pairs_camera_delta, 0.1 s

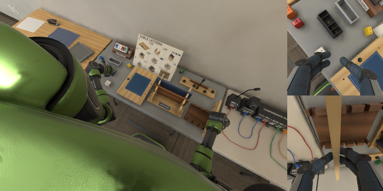R 517 162 899, 18 0 98, -87 -47 16, 5, tips 0 -11 144, 12 12 146, -12 12 146. L -277 -182 1025, -6 6 100, 95 -29 7, 21, tips 0 20 145, 12 -18 147, -12 -18 147. Base. Camera 1765, 0 -41 -91

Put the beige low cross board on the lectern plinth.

R: position x=+0 y=-26 z=-59 grip=-5 thumb thumb_x=+0 thumb_y=+32 thumb_z=-21 index index_x=+0 index_y=-28 index_z=-15 middle middle_x=+0 middle_y=-27 middle_z=-15 | L: position x=+0 y=+0 z=+0 grip=+1 thumb thumb_x=+0 thumb_y=+0 thumb_z=+0 index index_x=+0 index_y=+0 index_z=+0 middle middle_x=+0 middle_y=+0 middle_z=+0 | base forward=+0 left=+0 turn_left=+0.0
